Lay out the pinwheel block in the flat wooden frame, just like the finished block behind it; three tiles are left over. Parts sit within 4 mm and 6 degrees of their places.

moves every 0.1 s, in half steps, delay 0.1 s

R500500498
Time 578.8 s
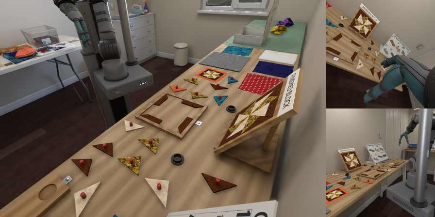C537 R429537406500600500555500417081t513490603i518589604m503590605e419507502

R500504498
R500516498e500516500
R500532498e500534500
R500550498e500550500
R500562498e500556502
R500564498e500556502
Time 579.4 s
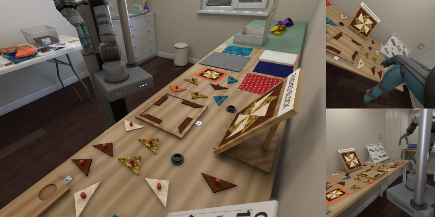C537 R429543406500600500555500417081t513490603i518589604m503590605e419514502

R500562498e500554502
R500554498e500552500
R500552498e500552500
R500552498e500552500
R500550498e500552500
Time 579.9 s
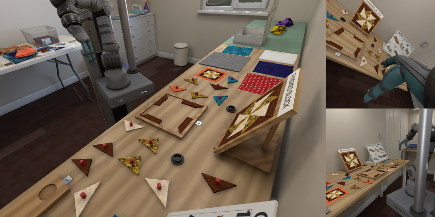C537 R429554406500600500555500417081t513490603i518589604m503590605e419523503

R500546498e500552498
R500536498e501550496
R500522498
hold
hold
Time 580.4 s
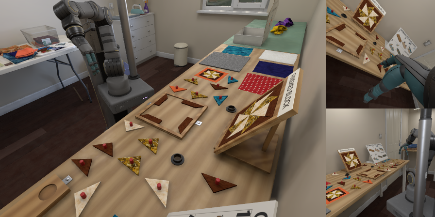C537 R429563406500600500555500417081t513490603i518589604m503590605e419534502

hold
B500499501
B503494509
B509484524
B515472541
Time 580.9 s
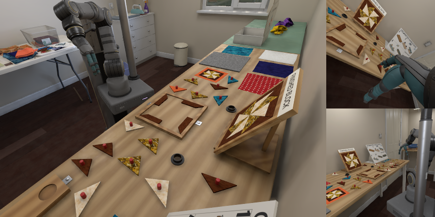C537 R430563405500600500558500418081t513490603i518589604m503590605e417533500

B521462556
B525457565
B526454569
B526455568
B523459562
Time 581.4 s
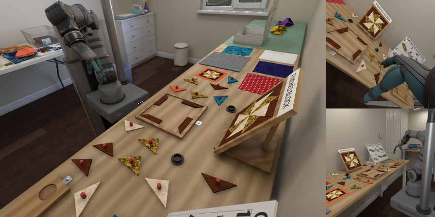C537 R439563388500600500573500432081t513490603i518589604m503590605e407533481

B519467551
B513476536
B507488519
hold
hold
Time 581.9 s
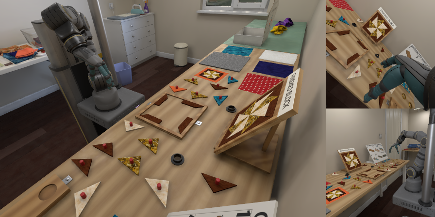C537 R446563378500600500582500442081t513490603i518589604m503590605e402533464

hold
hold
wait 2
R501500486500504500500t500504501i500497501m500496500
R499500471500508500500t500509501i500491501m500491500
R497500449500514500500t500511501i500489501m500488500
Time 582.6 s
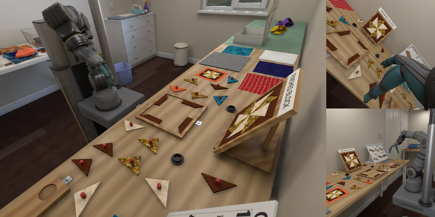C537 R446563378500600500581500442081t513490603i518589604m503589605e402533464

R496502430500518500500t500513500i500488500m500488500
R496508410500524500500t500511500i500490500m500488500
R494520397500526500500t500511500i500489500m500488500
R495546404500526500500t500513500i500489500m500488500
R495574418498522500500t500512500i500489500m500488500
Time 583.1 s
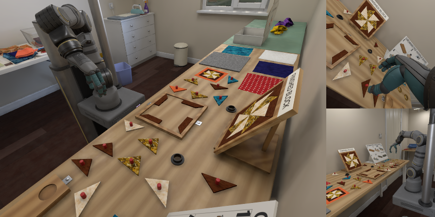C537 R445565361500600501571500430048t513509605i518569606m503569605e410530451

R497596438498518500500t500504500i500495500m500495500
R496608453498512500500t500507499i500494499m500497499
R498616467500508500500t500500499i500497500m500498500
R498616475500506502500t500503500i500496500m500496500
R499608484500506502500t500505499i500496499m500498499
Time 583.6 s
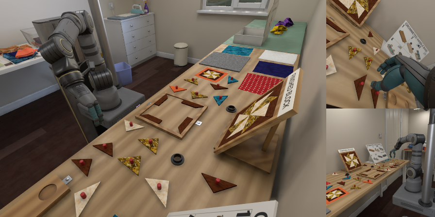C537 R445586349501600501564500423029t513519604i518560605m504560605e414529443

R500594490t501518496i500489497m500494498
R501572496t500501500i500499500m500499500
R500552498t500505499i500496499m500498500
R500528500t499492502i500505501m500502501
R500514500i500504501m500501501
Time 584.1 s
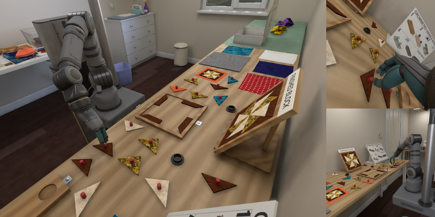C537 R445603348500600500562500421016t513526603i518553604m504556604e417529439

hold
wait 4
R502498498
R503498496
hold
R502500498
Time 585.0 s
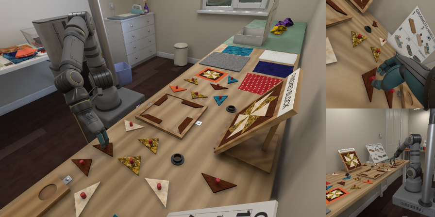C537 R445604347500600500562500421024t512521604i518558605m503558605e417529439

hold
hold
R500514500t501505500i500495500m500495500
R498526500
R498532500i500495500m500495500
R500526500t500504500i500495500m500494500
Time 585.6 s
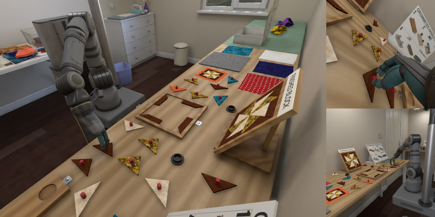C537 R445607347500600500562500421015t513525604i518553605m503553605e418530438

R500516498t500503500i500495500m500495500
Rt500503500i500495500m500495500
Rt500504500
Rt500502500i500499500
Rt500503499i500497499m500499499
hold
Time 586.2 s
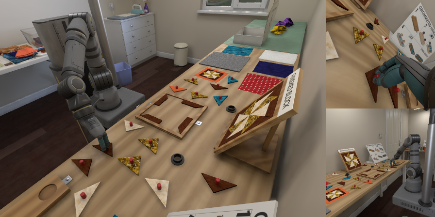C537 R445609347500600500562500421007t513528605i518549606m503547606e418530437

Rt500504499i500495499m500498499
R502498500
R502486500
R504472501
R521454506
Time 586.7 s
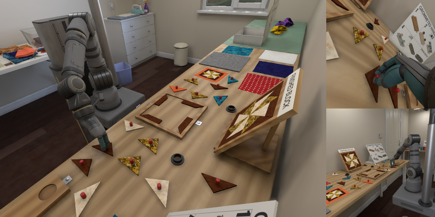C537 R445608347500600500562500421006t512528604i518547606m503546605e418530437

R544444514500502500500
R577448526500504500500
R603458535
R620474542500504498500
R628488546500506498500t501505498m500499500
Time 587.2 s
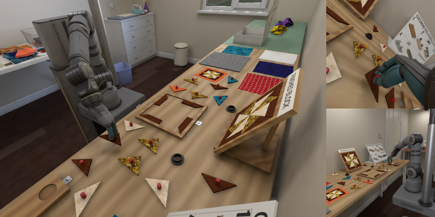C537 R458598352499600500561500420006t512528605i518547606m503546605e416529442

R632496546500506498500
R632500546500506500500
R632500546500506500500
R630500546500506498500
R618502542
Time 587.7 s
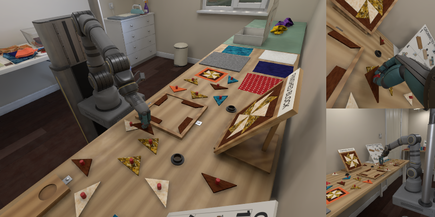C537 R483598361499600500558501418005t513529604i518547606m503546605e420529441

R603506535500504498500
R575512526
R552516518t502504500
R527514509500502498500
hold
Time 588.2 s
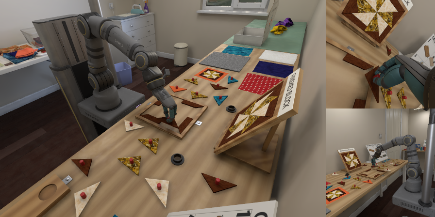C537 R503600369500600500555500417006t513529604i518547606m503546605e428531436

hold
hold
hold
hold
Rm500500501
R498498498
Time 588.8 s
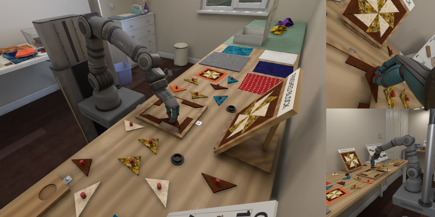C537 R504600369500600500555500416006t513529605i518547606m503546605e428531436

Rt500503499
Ri499497499m500500499
R498500500t500502499i499498499
hold
Rt501504499i500497499m500499500
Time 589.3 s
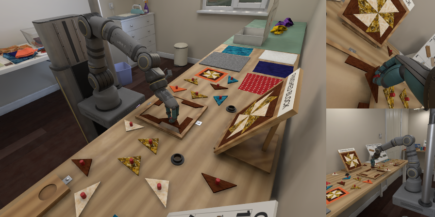C537 R504600369500600500555500416007t513528605i518548606m503546605e428531436

Rt501505499
R498506500502502500500i500496499
R496516501509506498500
R496526501515506497500m500499499
R496530497519504497500
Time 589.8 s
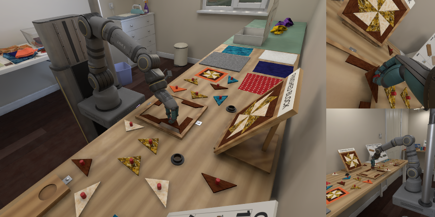C537 R503602370501600504553503415006t513529605i518548606m503546606e428531436

R501526496516502499500
R503516492
R506506491
R504502491498500500500
R503504494492500501500
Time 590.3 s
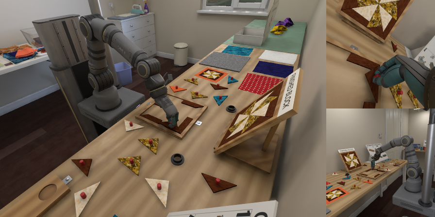C537 R504606369502599511552509415006t513529605i518548606m503546605e430532433

R502506498486500499500
R500508502482500499500
R499510504482500499500
R499508504484500499500
hold
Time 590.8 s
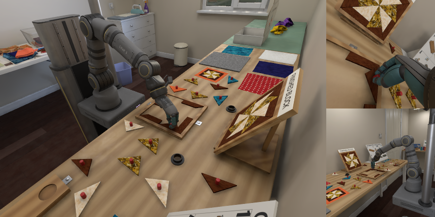C537 R504607369503600499552498415006t513529605i518547606m503546605e430531435

R500502502
R500502500
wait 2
Rt500502499i500498499
R500500498t500501500i500501500
R500498498t500499500m500501500
R500494500t500498500i500502500m500502500
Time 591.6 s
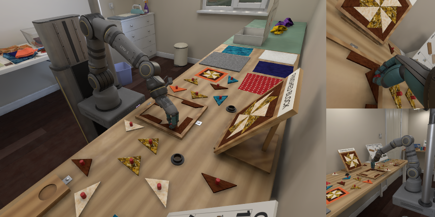C537 R504607369503600498552497415007t513528605i518548606m503546605e430531435

R500484500t500497500i500502500m500503500
R496470497t500497500i500503500m500504500
R483460481500506500500t500492500i500509500m500510500
R466456461502512500500t500495500
R442464437502520500500
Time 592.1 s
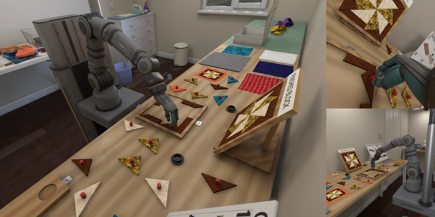C537 R503603367502600497551497414019t513523605i518554606m503553605e429531436

R426476417502526502500
R414488405502530502500
R411496398502532502500i500500499
R409502398502532502500
R410508400502530502500
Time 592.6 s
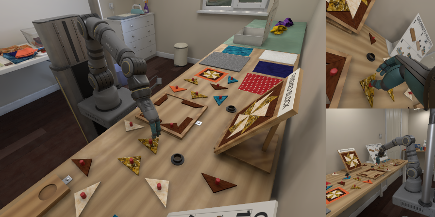C537 R485599347501600499531499405025t513521605i518558605m503558605e428531432

R419516410502528502500
R430522424502524500500
R451526446500518500500
R468526466500512500500
R483520481
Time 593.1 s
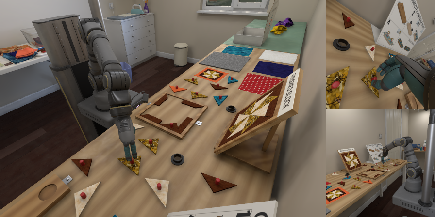C537 R472603333500600500516500401025t513521605i518558605m503558605e430534426

hold
hold
hold
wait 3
R502500502
hold
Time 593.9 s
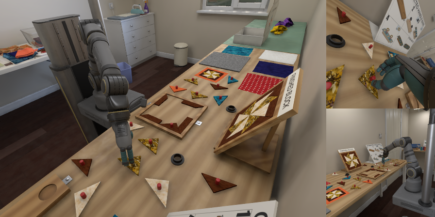C537 R470604331500600500514500401025t513521605i518558605m503558605e431534424

hold
hold
hold
R500512498t500506499i500497500m500495500
R500524498t500506499
R500530498t500505500i500497500
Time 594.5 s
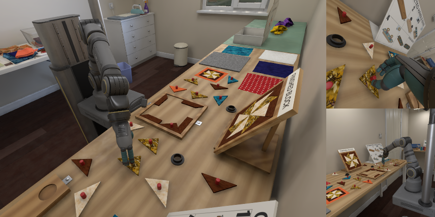C537 R471605332500600500514500401021t513523604i518557605m503556605e431534424

R500524498t500503500i500497500m500495500
R498514498t500503500i500497500m500495500
Rt499504500i500497500m500495500
Ri500496500
R500502500t500503500m500498500
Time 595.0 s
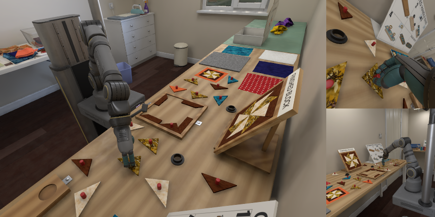C537 R470609331500600500514500401009t513528604i518552605m503548605e432535423

Rt500503500i500496500
Rt500499500
Rt500503499i499499499m500499499
R500498500
R500486500t501505499i499499500m500498500
R502470502500498500500i500498500
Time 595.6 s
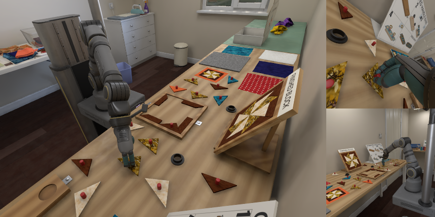C537 R470609331500600500514500401006t513530604i517551605m503547605e432535423

R508454514500490500500t500504499
R517444532500480500500i500497499
R527448552500468500500
R535456565500460500500
R540470572500454500500
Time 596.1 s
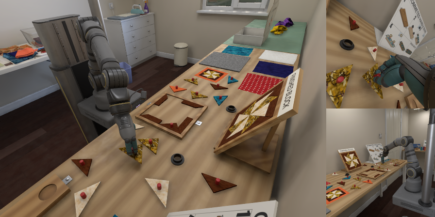C537 R474599339500600500529500404005t513531604i518550605m503547606e427532429

R541482577500452500500
R541492577502452500500
R541496577502452500500
R541498577502452500500
R541500577500452500500
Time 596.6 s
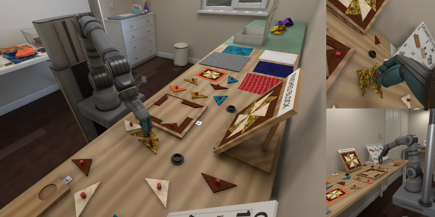C537 R483597355500600500561500420005t513531604i518550605m503547606e423530437

R541500577500452500500
R541500577500452500500
R541500577502452500500
R541500575502452500500
R541500575502452500500
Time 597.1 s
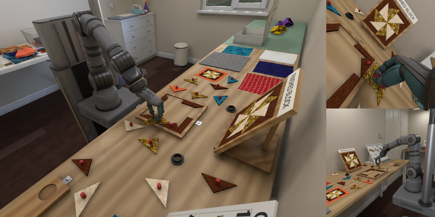C537 R491597372500600500584500446005t513531604i518550605m503547606e420529442

R539500574500452500500
R539500576500452500500
R539500576500452500500
R541500577502452500500
R541500575502452500500
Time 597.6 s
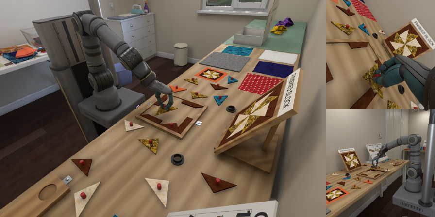C537 R500597388500600500598500479005t513531604i518550605m503547606e419529444

R541500575502452500500
R539502574500454500500
R536506570500458498500
R532510561500462498500t499503499m501498498
R525516543502472500500
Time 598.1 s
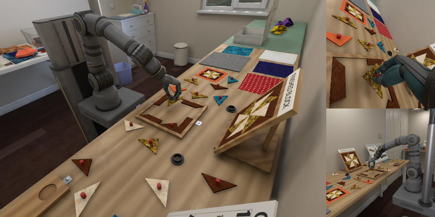C537 R507597402500600499600500509005t513531604i518550605m503547606e421529443

R517518530502480500500
R509514516
hold
R502502500500498500500
hold
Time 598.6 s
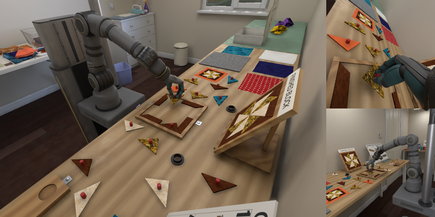C537 R510600408500600500598500520006t512530604i518550605m504547605e423529441

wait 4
R498498498
hold
hold
hold
R498514500502502498500
R496528499507504497500
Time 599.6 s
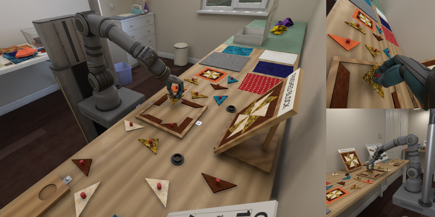C537 R510600408500600500598500521006t512530604i518550605m504547605e423530441

R494536499t500504499m500499500
R496532499
R498522498
R500516498
R502510498
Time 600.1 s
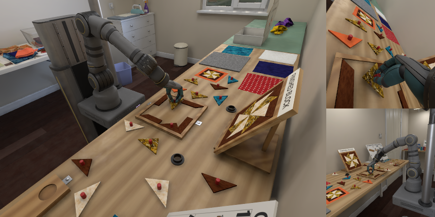C537 R509607408501600503598498519006t512530604i518550605m504547605e425530440

hold
R502504498
R502504498
hold
hold
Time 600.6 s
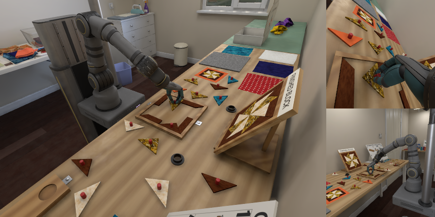C537 R509608408501600503598498519006t512530604i518550605m504547605e425530439

hold
Rt500502500i500499500
R500498500t500501500i500500501m500501500
Rt500499500i500501500
R500494500t500498500i500502500m500502500
R500484498t500497500i500502499m500503500
R502470500t500497500i500503500m500503500
R511456518500494500500t500493500i500507500m500509500
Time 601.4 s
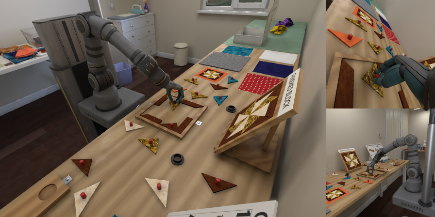C537 R509605408501600503598498519012t512527605i518553605m504550605e425530440

R523450543500488500500i500505500
R539456576500482500500
R553470601498476500500t501498500
R560484617498472500500
R563494621498470500500
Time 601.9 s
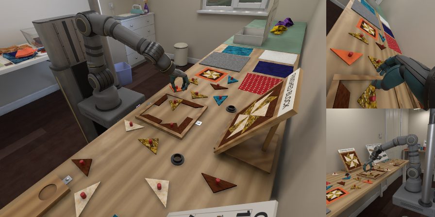C537 R516598421501600502595499530024t512522605i518557605m504558605e424530442

R565498624498470500500
R565500624500470500500
R565504624500470500500
R564510619500470500500
R557520608498474500500
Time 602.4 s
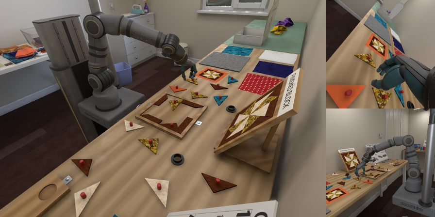C537 R531598450499600501585500552024t513521605i518557605m504558605e435532440

R548526592498478498500
R533530565500484498500
R521530540500490498500
R509522518
hold
